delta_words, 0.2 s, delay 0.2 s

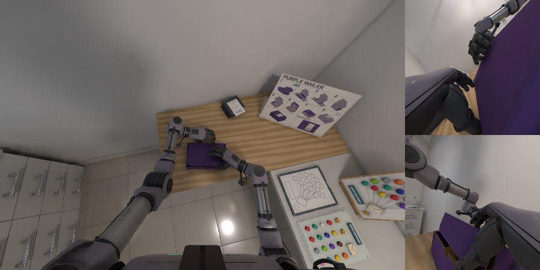R 63 742 142, -75 66 7, -45 -58 68, 80, tips 17 -7 124, 24 88 125, 5 88 125, -15 89 122, -36 86 110. L 28 798 268, 52 85 -5, -85 52 9, 78, tips 15 0 124, 25 -94 125, 5 -93 125, -15 -93 122, -38 -92 108. Base. Head 0 69. Camera 856, 0 93 36, 100 0 0

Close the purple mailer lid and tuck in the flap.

R right 3 down 9 tipnear 9 cw 6 tipright 6 close 45t499539499i499483499m500491499r501494500l501497500 L left 2 down 6 near 4 cw 1 tipleft 1 close 15t500500500i499513500m500500500r500500500l499500500 B500500500 E500500
